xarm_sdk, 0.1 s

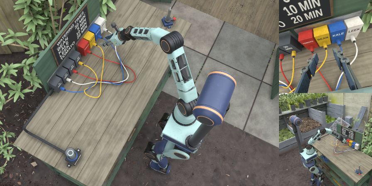R 698 -229 180, 67 0 -74, 1 -100 0, 50. Base. Camera 65 707 1777, 15 -40 -90, -89 -46 6
arm.set_servo_cartesian([697.6, -228.9, 179.8, 179.7, -42.0, 0.6])
arm.set_gripper_position(310)
base.move(0.0, 0.0, 0.0)

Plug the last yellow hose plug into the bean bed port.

arm.set_servo_cartesian([661.2, -228.9, 209.1, 180.2, -41.4, 0.4])
arm.set_gripper_position(373)
base.move(0.1, 0.0, 0.0)
